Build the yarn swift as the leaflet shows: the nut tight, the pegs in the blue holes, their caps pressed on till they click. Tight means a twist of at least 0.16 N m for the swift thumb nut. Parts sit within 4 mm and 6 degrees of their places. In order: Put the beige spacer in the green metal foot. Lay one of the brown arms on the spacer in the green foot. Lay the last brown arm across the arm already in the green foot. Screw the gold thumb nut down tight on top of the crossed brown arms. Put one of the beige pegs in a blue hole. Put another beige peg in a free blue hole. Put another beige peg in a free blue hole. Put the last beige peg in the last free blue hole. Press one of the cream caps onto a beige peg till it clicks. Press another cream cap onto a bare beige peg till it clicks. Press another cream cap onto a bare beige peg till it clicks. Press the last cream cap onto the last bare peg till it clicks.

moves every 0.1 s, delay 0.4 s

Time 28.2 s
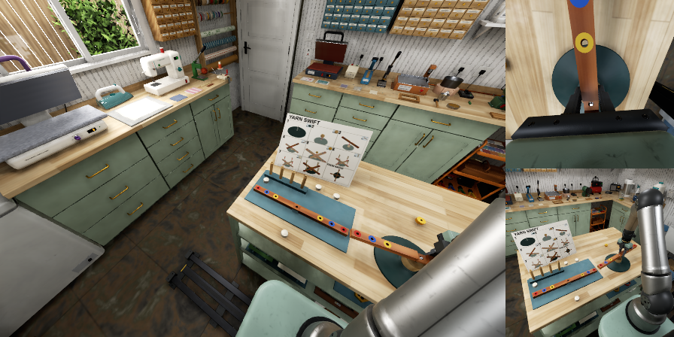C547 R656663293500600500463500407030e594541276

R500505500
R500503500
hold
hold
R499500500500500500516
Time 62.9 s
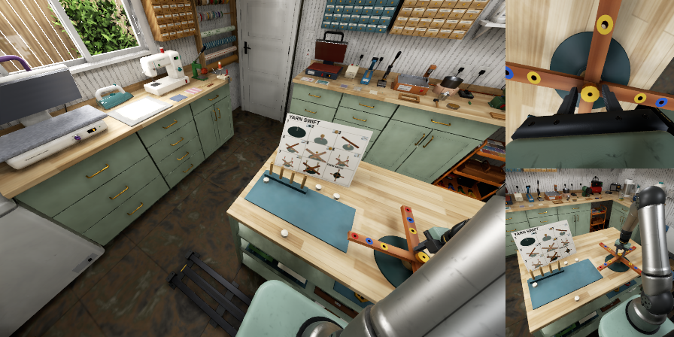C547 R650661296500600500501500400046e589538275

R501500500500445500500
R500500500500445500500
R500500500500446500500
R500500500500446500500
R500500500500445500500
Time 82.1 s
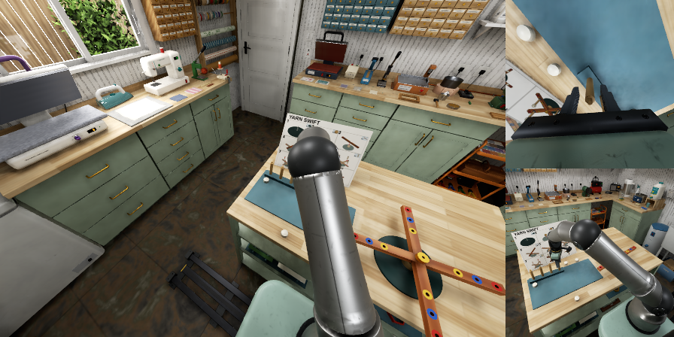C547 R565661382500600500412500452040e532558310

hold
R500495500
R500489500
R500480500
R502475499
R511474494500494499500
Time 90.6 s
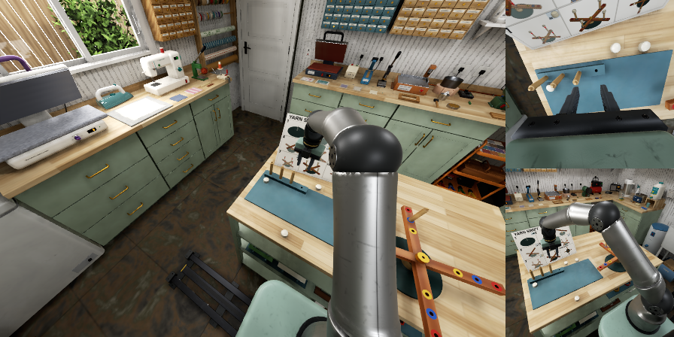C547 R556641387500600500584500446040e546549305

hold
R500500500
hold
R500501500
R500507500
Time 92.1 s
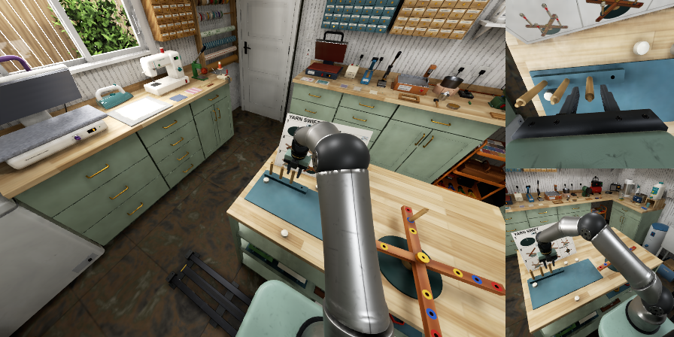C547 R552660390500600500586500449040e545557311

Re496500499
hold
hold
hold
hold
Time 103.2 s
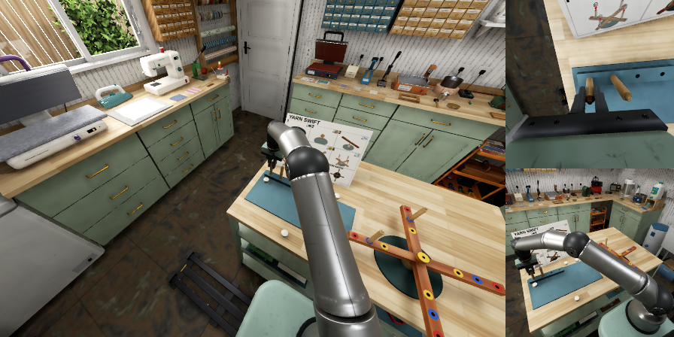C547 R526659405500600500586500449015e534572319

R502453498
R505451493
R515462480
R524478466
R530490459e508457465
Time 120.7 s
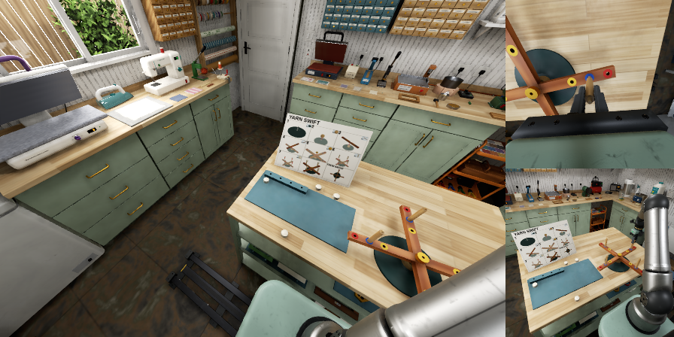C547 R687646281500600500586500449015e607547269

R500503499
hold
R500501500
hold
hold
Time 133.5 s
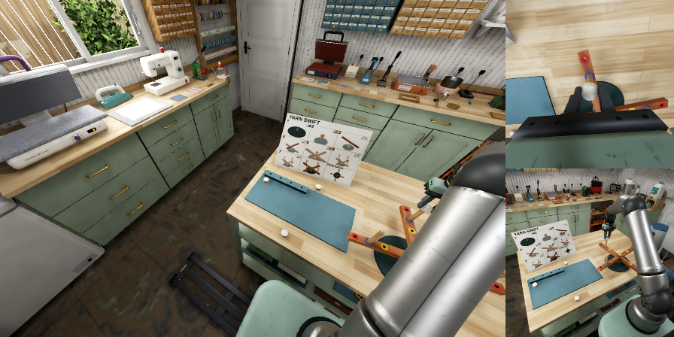C547 R664641333500600500586500449030e593549288

hold
hold
hold
R500496500
R500492500
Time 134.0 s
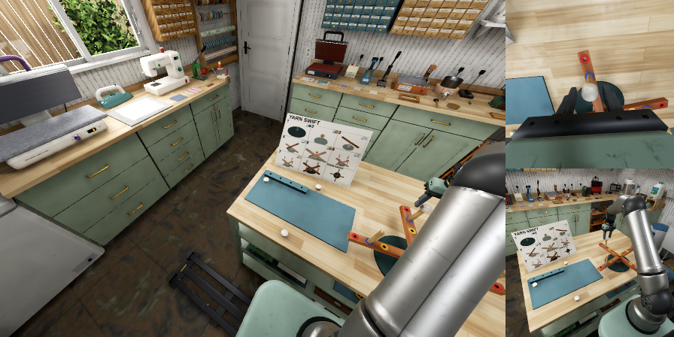C547 R664641333500600500586500449048e593549288

R500486500
R499483501500500500507
R491484506
R481489513
R471499521
R464508526
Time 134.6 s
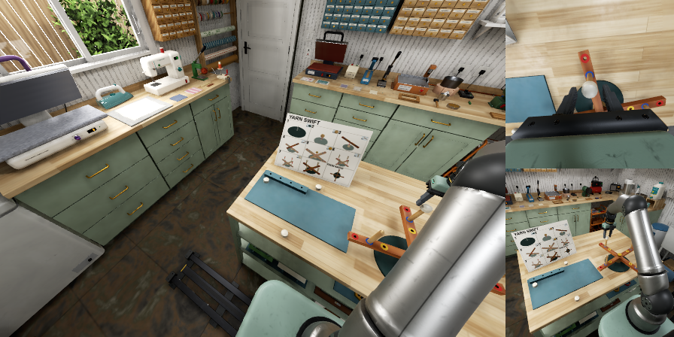C547 R664638333500600500586500449048e592548287

R460513528
R460515529
R461516528
R461517528e482504515
R461517528e482505516
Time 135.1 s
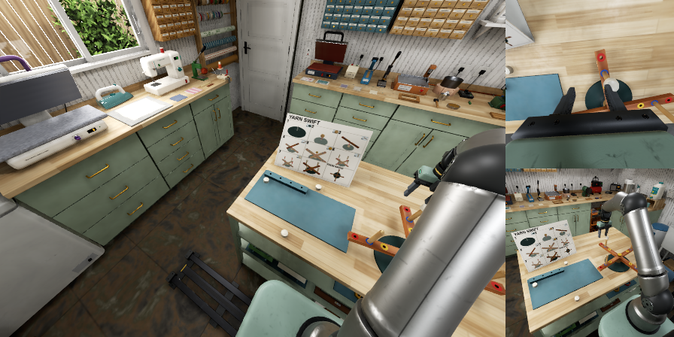C547 R652635341500600500586500449055e585545289

R462517527e484506515
R462517527e484508514
R461518528
R461517528
R462517527
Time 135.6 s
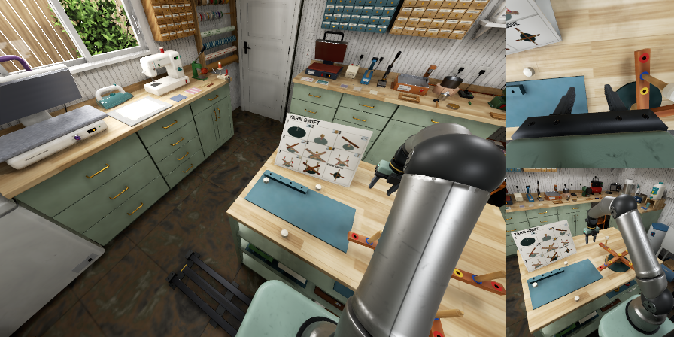C547 R628645358500600500586500449055e574547297

R462518527
R462520527
R463522526
R466524525
R474525519
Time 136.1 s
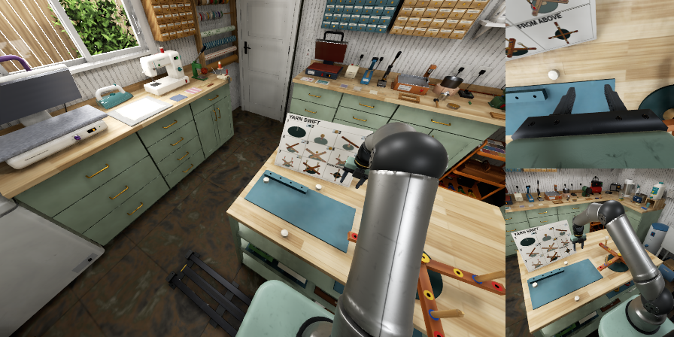C547 R607654373500600500586500449055e565553306

R484524512
R492519505
R498512501
R500506500
hold
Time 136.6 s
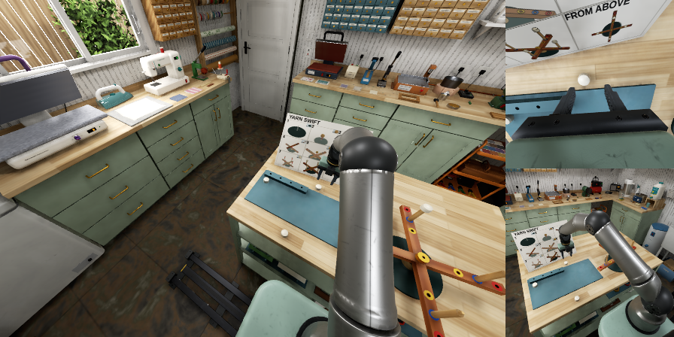C547 R590665384500600500586500449055e559561313

hold
hold
R500506500
R500513500
R500518500
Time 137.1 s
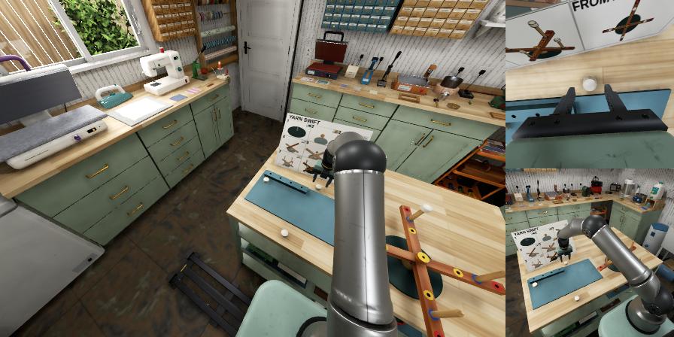C547 R588671386500600500586500449055e559564315

R500518500
R500514500
R501508500
R500504500
R500501500
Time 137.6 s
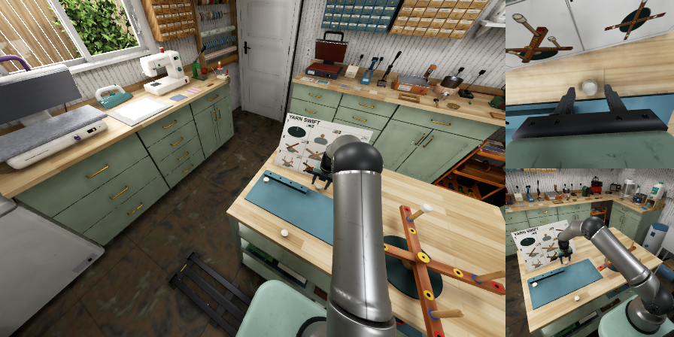C547 R588677386500600500586500449055e559566317

hold
R500500500500500500460
R500500500500500500460
R500500500500500500460
R500500499500500500490
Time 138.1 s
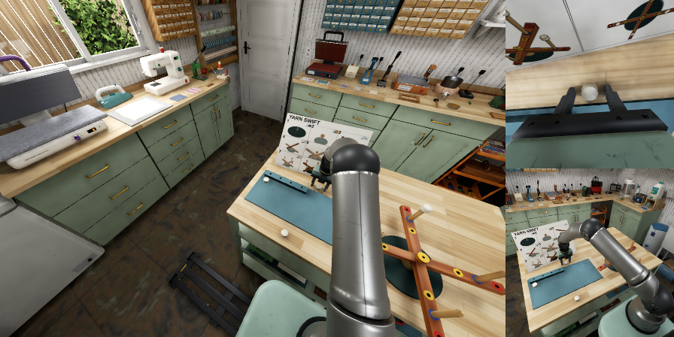C547 R588680386500600500586500449055e560569318

R500500500500500500490
R500500500500500500490
R500501500
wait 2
R500495500
R500487498
R503477490
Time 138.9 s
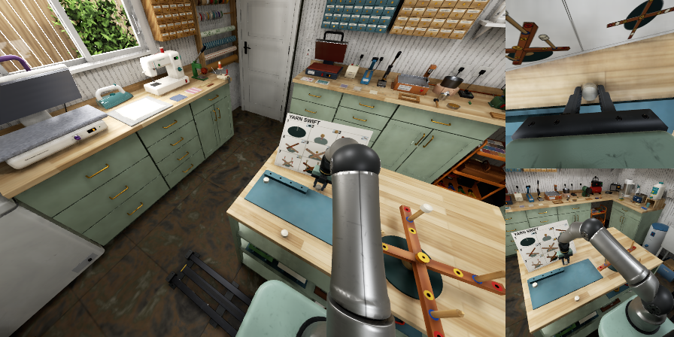C547 R588681386500600500586500449031e560569318

R507470480
R510468470e498467477
R511469463e499466474
R512472460e501466471
R514473458e502468470
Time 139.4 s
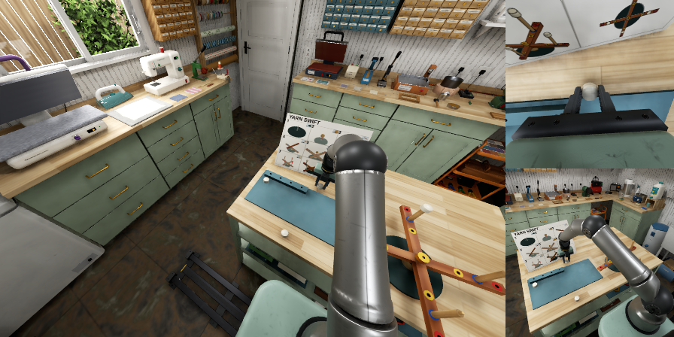C547 R589673383500600500586500449031e559565316

R513474458
R513474458
R514475457
R513475457
R513475457
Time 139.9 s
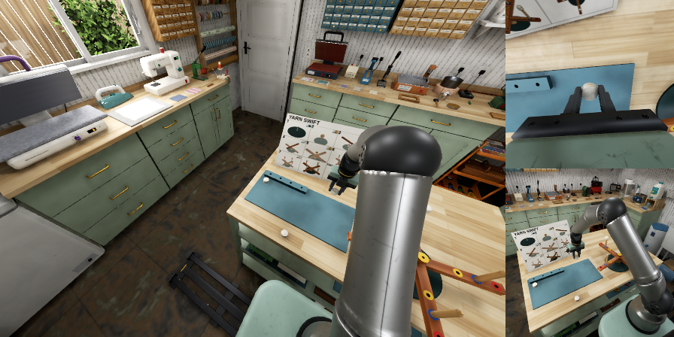C547 R596658362500600501586500449031e560546301

R513475457
R514475458
R514476458
R514478456
R513481457
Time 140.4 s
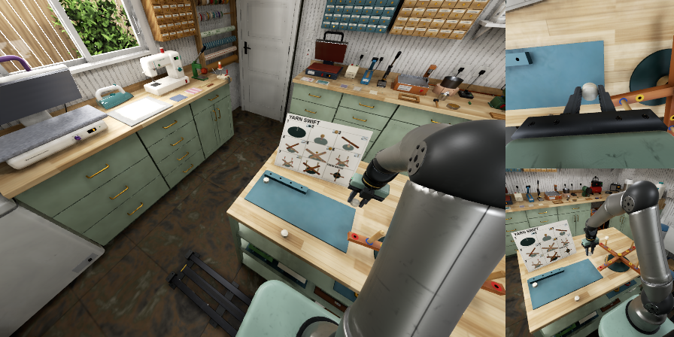C547 R604642336500600501586500449031e561530277

R511492465
R508504475
R505510487
R502510495
R500506500
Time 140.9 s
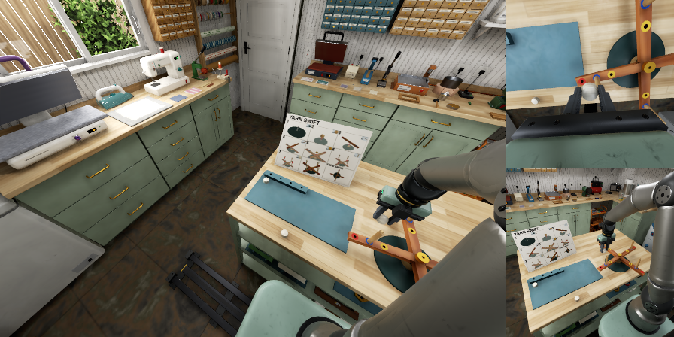C546 R612632314500600501586500449031e560523259

hold
hold
R500500500
hold
R499503500
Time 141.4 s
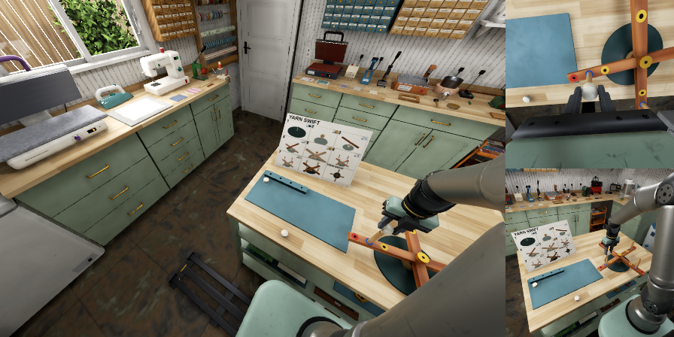C547 R613636310500600500586500449031e561523259

R499506500
R499507500
R500507500
R500506500
R500506501
R500505500
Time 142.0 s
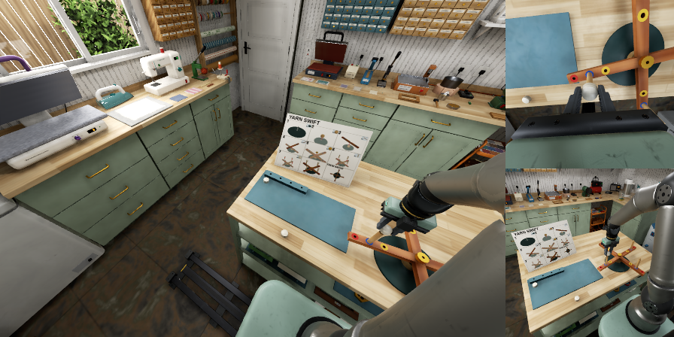C547 R613638310500600500586500449031e561524261

R500505500
R500504500
R500504500
R500504500
R500504500
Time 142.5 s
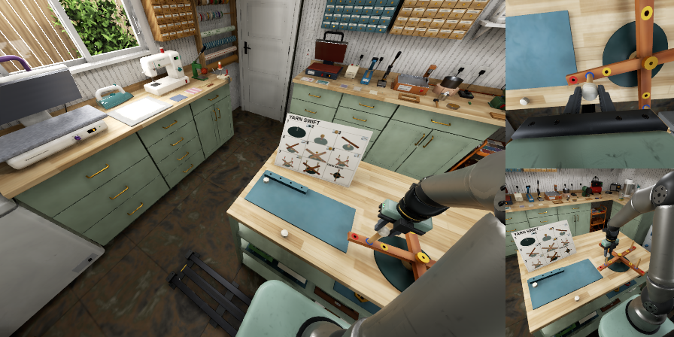C547 R613641311500600500586500449031e562524263

R500505500
R500505500
hold
hold
R500501499
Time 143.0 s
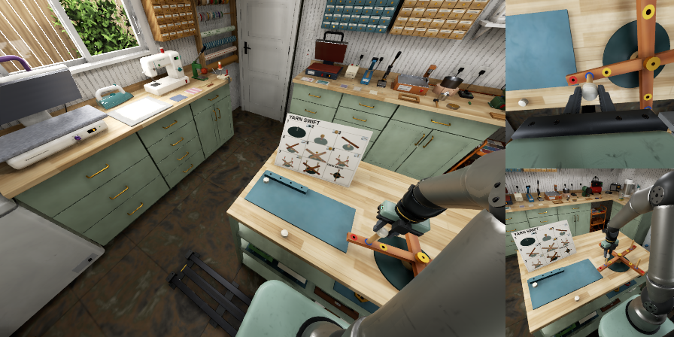C547 R613643311500600500586500449031e563525264

R500499499
R500499500
R500498500
R500497500
R500496500
R500496500
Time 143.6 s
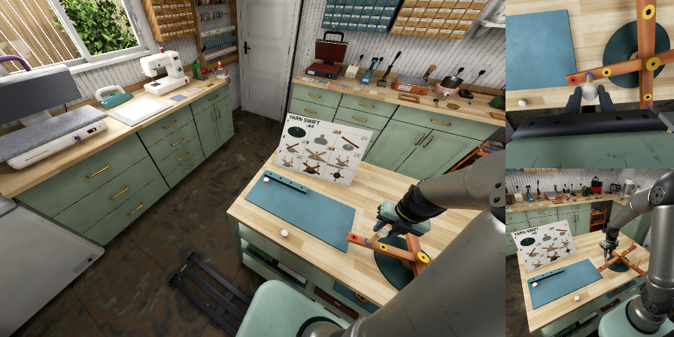C547 R613642311500600500586500449031e562525264

R500496500
R500496500
R500496500
R500497500
hold
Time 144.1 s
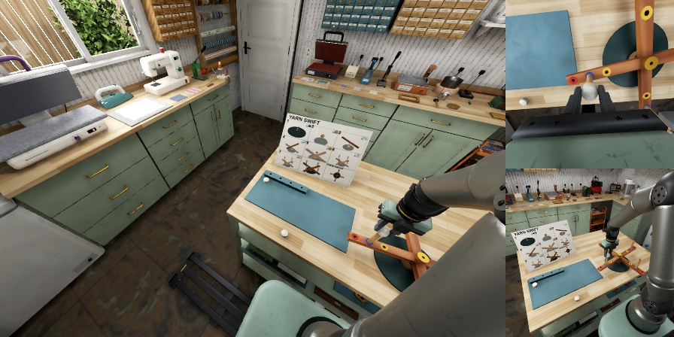C547 R613641310500600500586500449031e562524263

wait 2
R500503500
R500505500
R500505500
R500503500
hold
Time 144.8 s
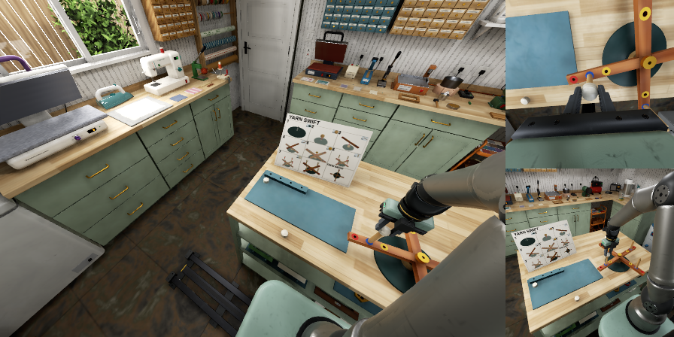C547 R613639310500600500586500449031e562524261

hold
R500500500500500500517
hold
hold
hold
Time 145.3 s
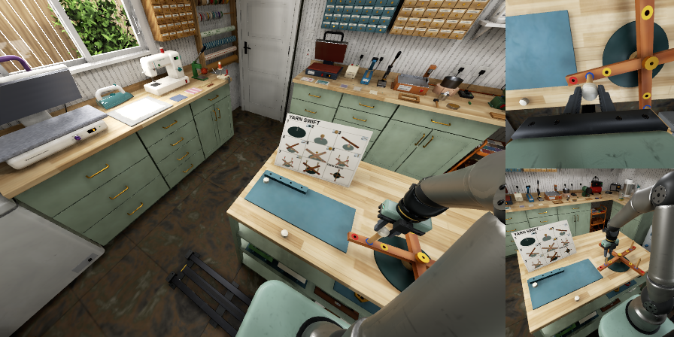C547 R613641310500600500586500449031e562524263

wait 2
R500497500
R500492500
R500486500
R498483500500500500507
R488486502
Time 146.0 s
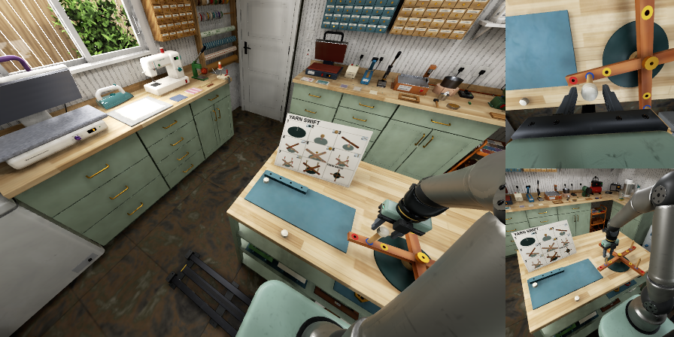C547 R613641311500600500586500449048e562524263

R475492505
R461502508
R452512509
R449518509
R449520509
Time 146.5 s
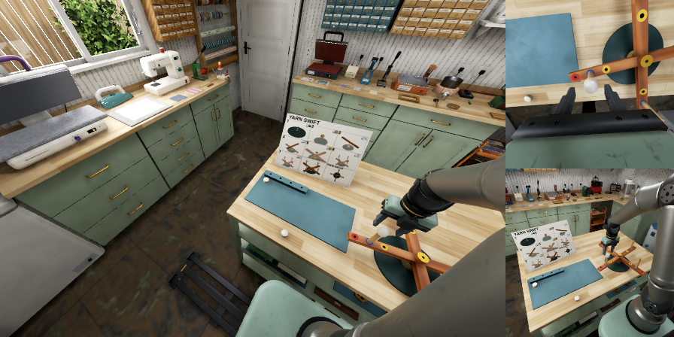C547 R609634311500600500586500449055e558522256

R450521509
R450522510
R450522510
R450523509
R450523509
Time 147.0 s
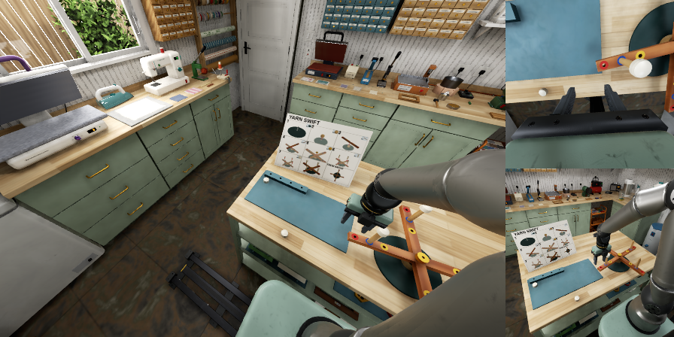C547 R583642316501600500586499449055e553522256

R451523509e482508522
R453525509
R455528508
R466528506
R478526504
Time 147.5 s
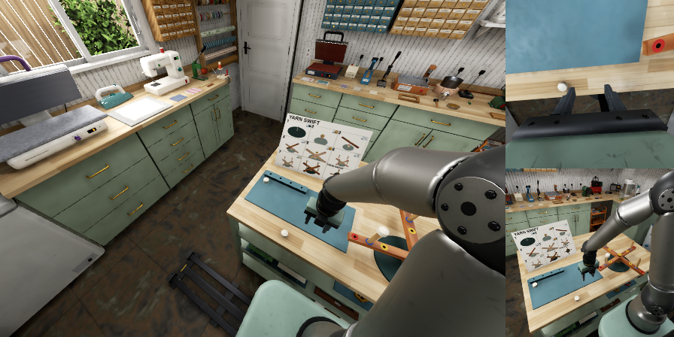C547 R558653320501600500586499449055e548524264

R490520502
R497514501
hold
R500502500
hold
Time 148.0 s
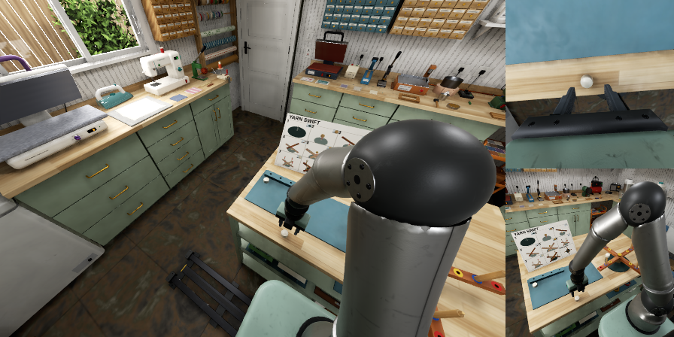C547 R537669323501600500586499449055e538532280

hold
R500506500
R500513500
R500517500
R500517500
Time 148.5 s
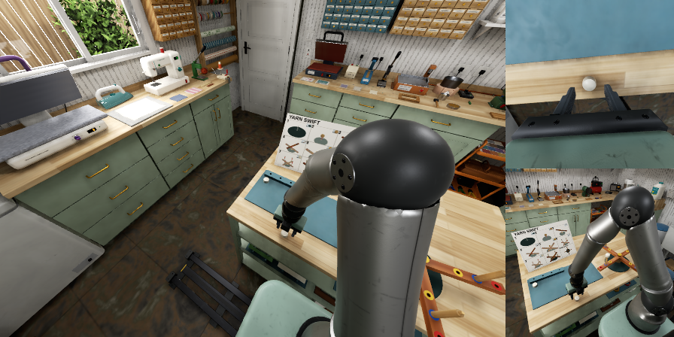C547 R536672324500600500586500449055e538532282

R500513500
R500509500
R500504500
hold
R500500500500500500460
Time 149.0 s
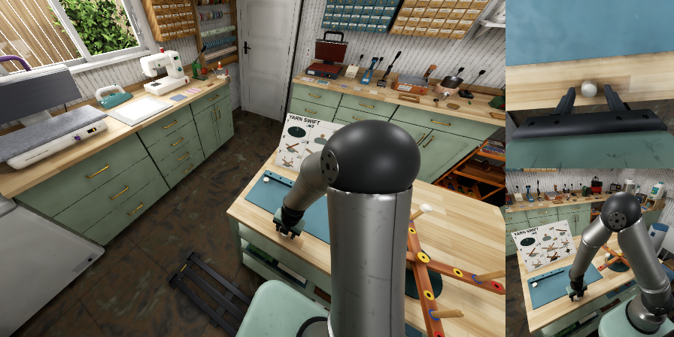C547 R536679323500600500586500449055e537536288

R500500500500500500460
R500500500500500500460
R500500500500500500490
R500500500500500500490
R500500500500500500490
